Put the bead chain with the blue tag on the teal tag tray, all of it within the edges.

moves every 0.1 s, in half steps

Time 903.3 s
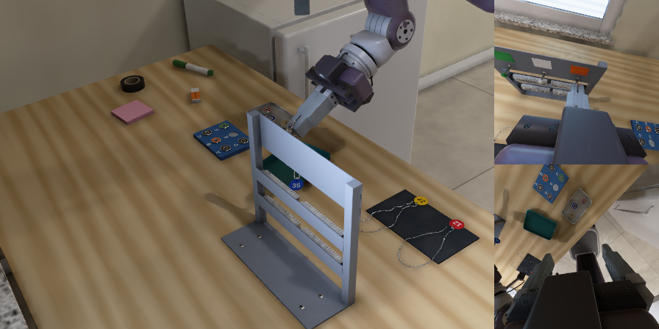C536 R524607530500600500508500600094e567499553 L514625446429550451443500582001e549529474

L505470504
L505478504
L502486503
hold
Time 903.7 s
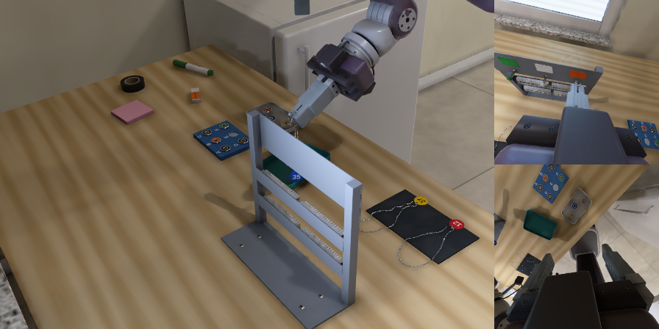C536 R524607530500600500508500600094e567499553 L515622447429550451443500582001e551524475

hold
hold
L503498501
hold
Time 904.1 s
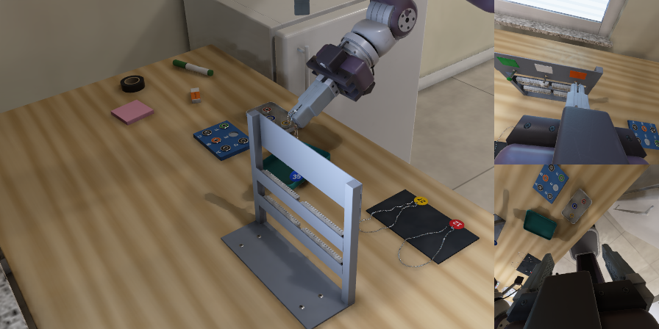C536 R524607530500600500508500600094e567499553 L515622447429550451443500582001e551524475

L502498503500502500500
L501498506501506497500
L502500511504508495500
L499500514505512492500
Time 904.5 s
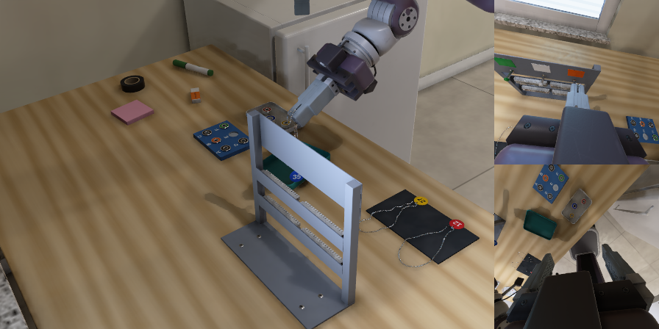C536 R524607530500600500508500600094e567499553 L515622448428553455447500585001e551524474

L500502519505516490500
L501504525506520487500
L500506531510524485500
L498508536509526480500
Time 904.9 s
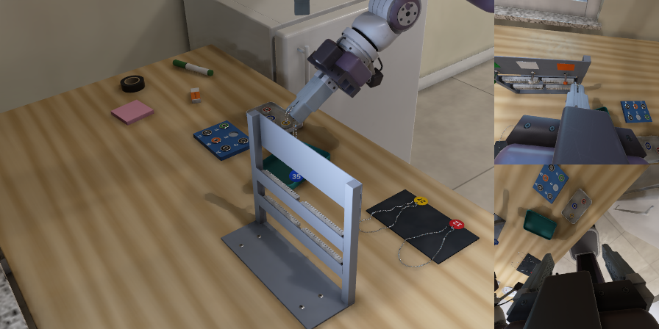C536 R524607530500600500508500600094e567499553 L514623453428562468460500592001e553520471

L498510539510528478500
L498510543510526475500
L498512546508524471500
L498514550509522469500
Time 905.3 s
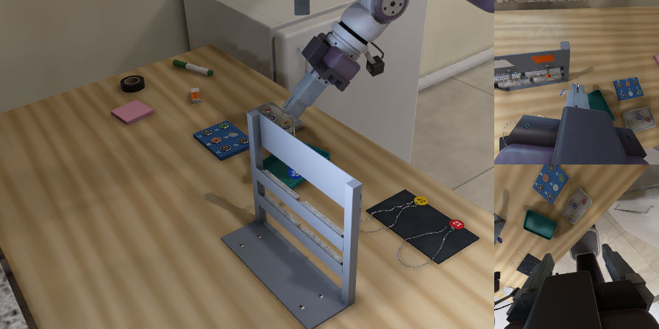C536 R524607530500600500508500600094e567499553 L513626462437576485477501597001e553514471

L498518555508520467500
L498520555507516465500
L498522555504516465500
L498522555504516465500
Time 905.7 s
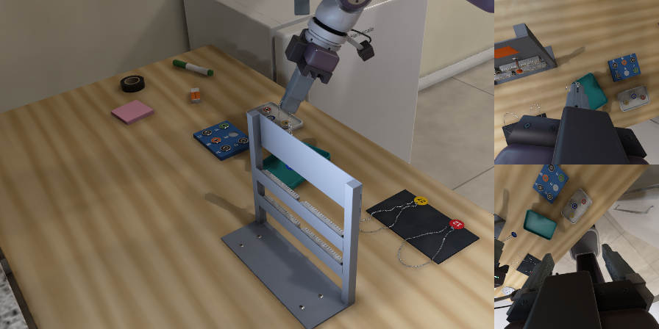C536 R524607530500600500508500600094e567499553 L512631473456590494489501599001e551511477

L497522553504516467500
L499522548503514470500
L499520540503512475500
L498516536502510480500
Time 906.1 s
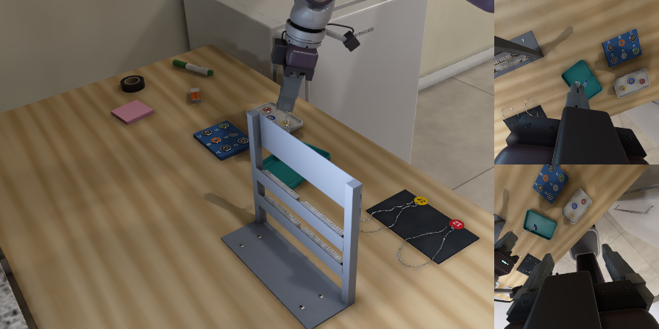C536 R524607530500600500508500600094e567499553 L512636482475597500498500600001e547513482

L500510528501506486500
L500506519500504488500
L501504513500504493500
Re498500501 Le504508507
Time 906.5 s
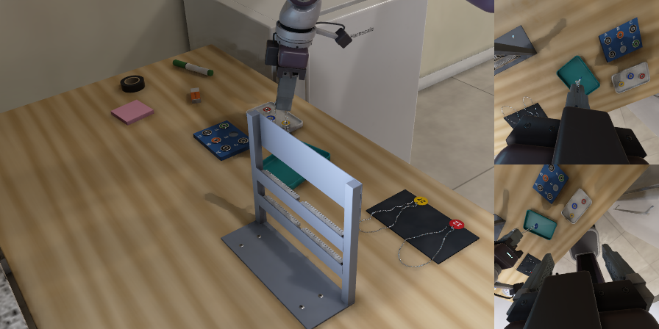C536 R524607530500600500508500600094e567499553 L511638485482598500502500600001e544515484

L503500505499500498500
hold
hold
hold
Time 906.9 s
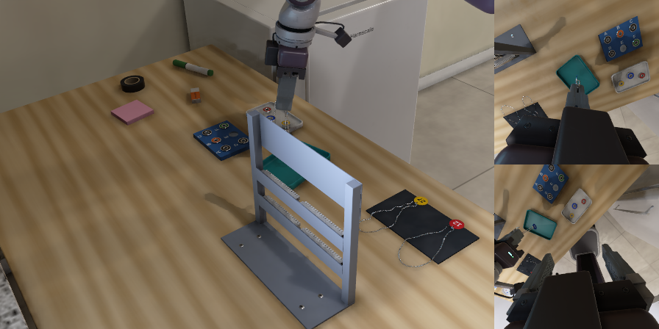C536 R524607530500600500508500600094e567499553 L511638486483599500502500600001e545516485

hold
hold
hold
L503504501
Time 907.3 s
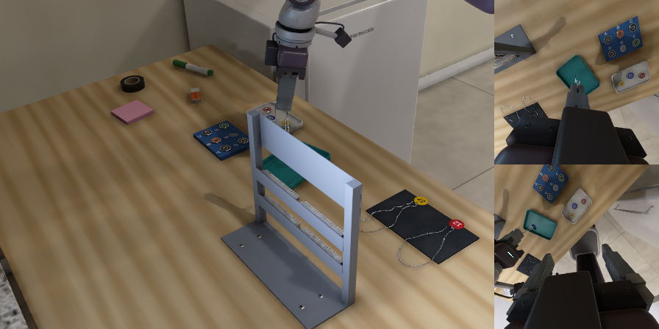C536 R524607530500600500508500600094e567499553 L511638486483599500502500600001e545516485

L504512502
L504524502500502500500
L503532505
L506536506
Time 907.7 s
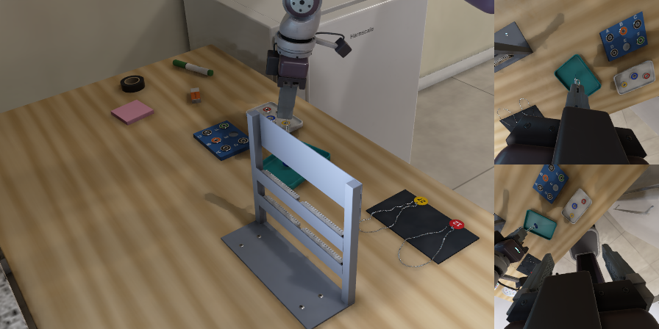C536 R524607530500600500508500600094e567499553 L511644486483599500503500600001e543520485

Re497502502 L506534506e479528504
L506530506499502503500
L509528506
L509528506498502501500
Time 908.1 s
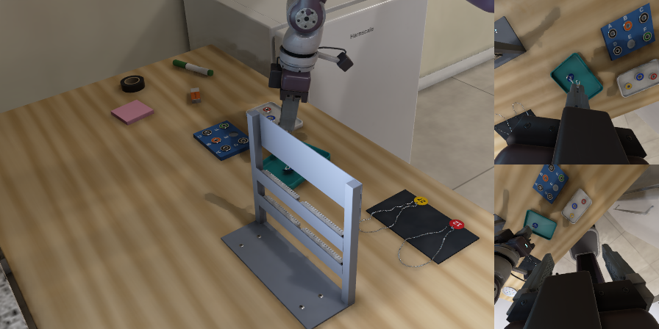C536 R524607530500600500508500600094e567499553 L513651487483598501503500600001e540526486

Re498500501 L509530506e500532504
Re497498499 L509536506500502500500e500536504
L511542507e491542505
L512552509500504500500
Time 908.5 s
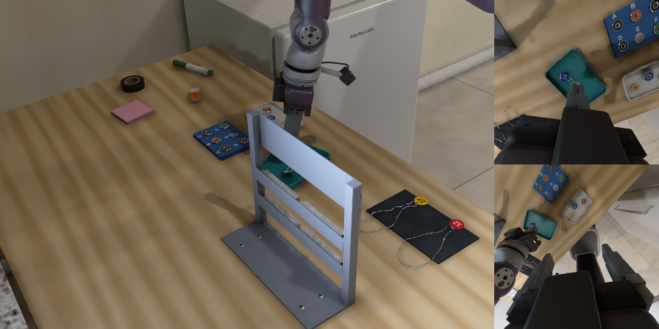C536 R524607530500600500508500600094e567498553 L514659488483599501505500600001e539533487

L515558510
L512552509
L512542509501502502500
L510528505
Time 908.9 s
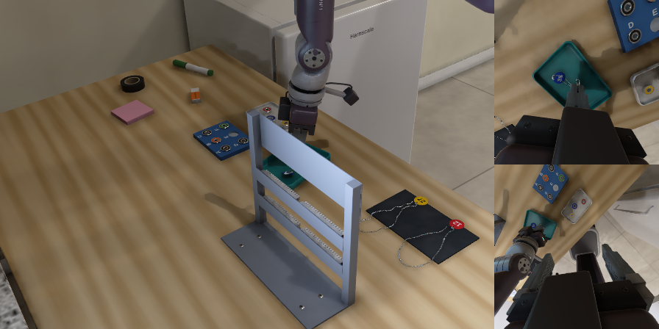C536 R524607530500600500508500600094e567499553 L516670490483599501507500600001e538544488

L508518505
L504508502
hold
hold
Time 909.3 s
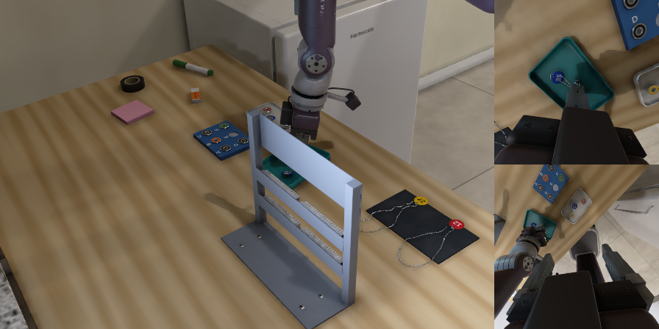C536 R524607530500600500508500600094e567499553 L517672490483598501507500600001e538547488

hold
hold
hold
hold
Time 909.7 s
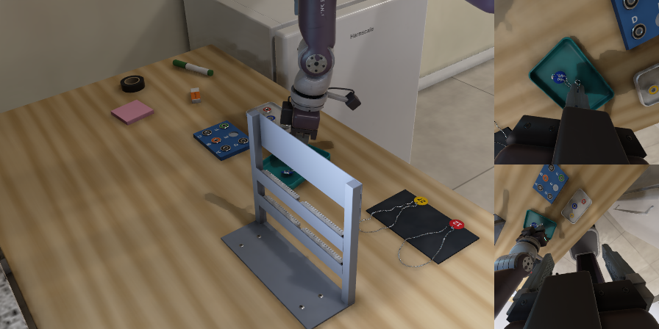C536 R524607530500600500508500600094e567499553 L517672490483598501507500600001e538547488

L500498500500500500535
hold
hold
hold
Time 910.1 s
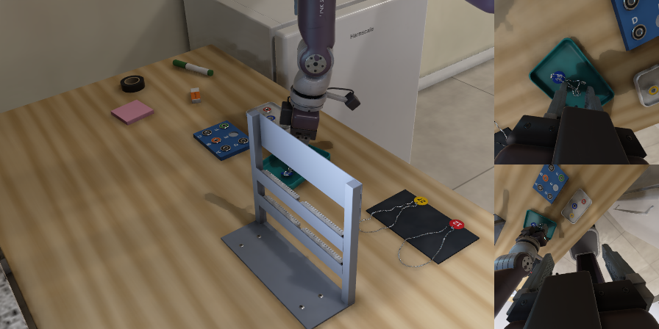C536 R524607530500600500508500600094e567499553 L517672490483598501507500600036e538547488

L503494501
L503482501
L501468502
L504450502
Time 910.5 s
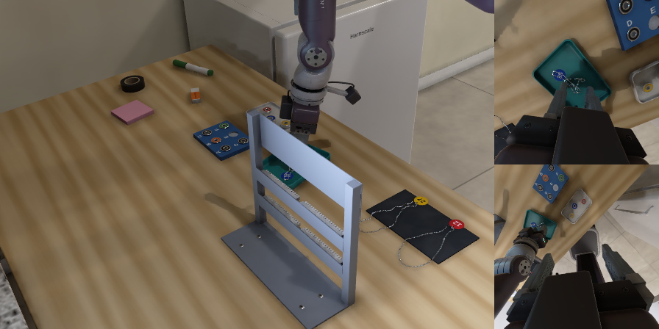C536 R524607530500600500508500600094e567499553 L517667490483598501507500600036e538543488

L508436502
L516422500
L525416499
L529414498
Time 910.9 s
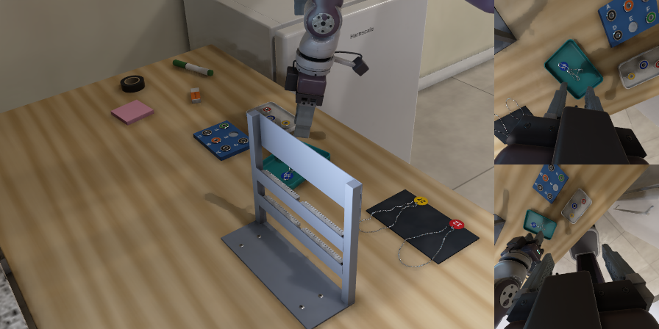C536 R524607530500600500508500600094e567499553 L520651490482598501507500600036e542528488

L529422498
L522442501
L514464501499500498500
L507484500
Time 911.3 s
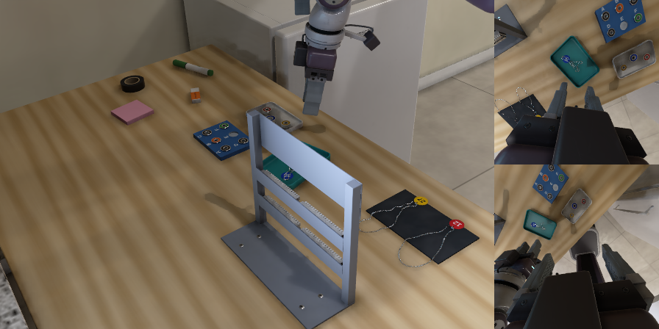C536 R524607530500600500508500600094e567499553 L524641490482598501507500600036e547516488

L503494501
hold
hold
hold
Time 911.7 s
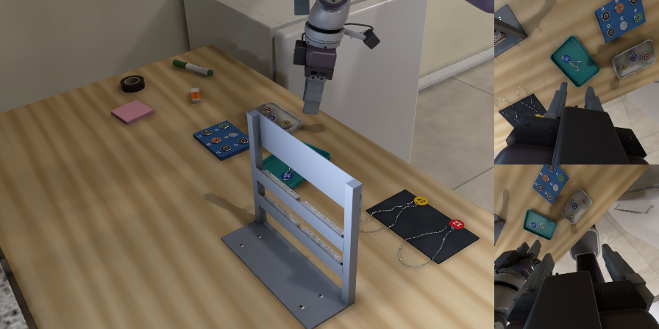C536 R524607530500600500508500600094e567499553 L524641490483599501507500600036e547516488

hold
hold
hold
hold
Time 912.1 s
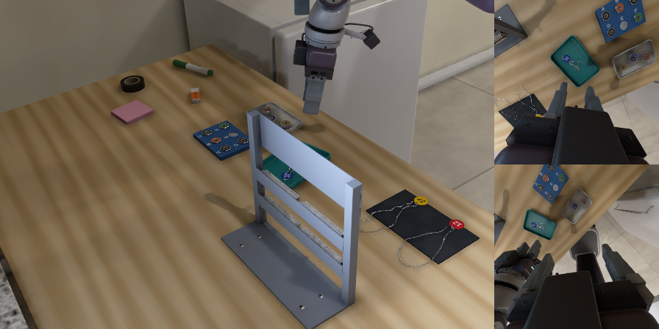C536 R524607530500600500508500600094e567499553 L524641490483599501507500600036e547516488

done
